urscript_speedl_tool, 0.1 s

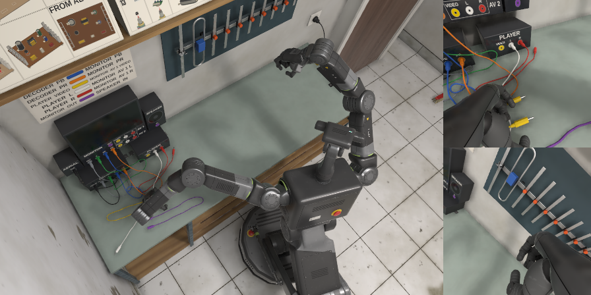R 323 1076 889, 0 100 0, -71 0 70, 8, tips 18 31 106, 18 64 108, 7 43 74, -10 40 66, -22 39 60. L -184 1585 496, 50 86 11, 44 -14 -89, 35, tips 16 -11 116, 16 -79 112, 7 -43 74, -10 -40 66, -21 -40 59. Base. Camera 1604, 6 89 45, 100 -6 0

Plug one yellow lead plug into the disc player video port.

speedl(in_tool([0.000, 0.000, 0.000, 0.00, 0.00, 0.00]), a=5) # right
rq_move(233) # right
set_thumb([0.000, 0.000, 0.000]) # right
set_index([0.000, 0.000, 0.000]) # right
set_middle([0.000, 0.000, 0.000]) # right
set_ring([0.000, 0.000, 0.000]) # right
set_little([0.000, 0.000, 0.000]) # right
speedl(in_tool([-0.005, -0.003, 0.009, 0.10, -0.02, 0.06]), a=5) # left
rq_move(196) # left
set_thumb([0.004, -0.038, -0.004]) # left
set_index([0.004, 0.046, 0.001]) # left
set_middle([0.000, 0.000, 0.000]) # left
set_ring([0.000, 0.000, 0.000]) # left
set_little([0.000, 0.000, 0.000]) # left
set_base([0.000, 0.000, 0.00])
